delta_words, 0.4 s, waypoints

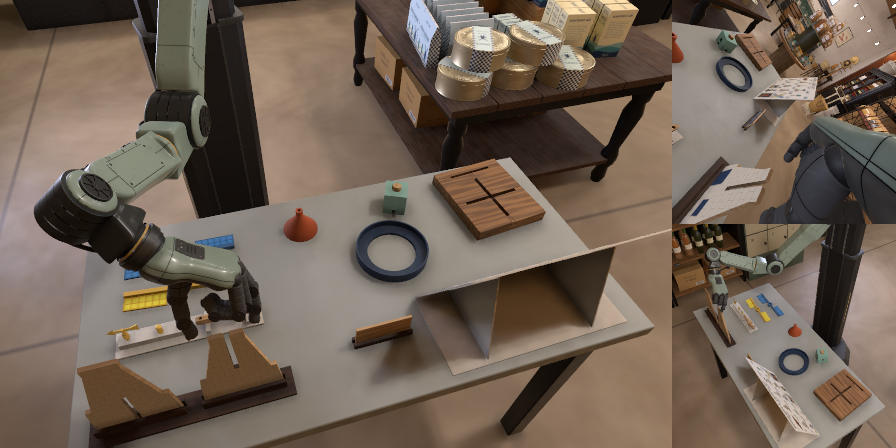R -169 608 358, 10 94 -33, 96 -1 28, 50, tips 20 8 149, 20 103 150, 8 53 90, -13 48 80. Camera 876, 0 74 68, 100 0 0

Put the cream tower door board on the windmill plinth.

R left 2 down 37 near 1 tipleft 1 open 1t499499500i499500500m500500500r500500500
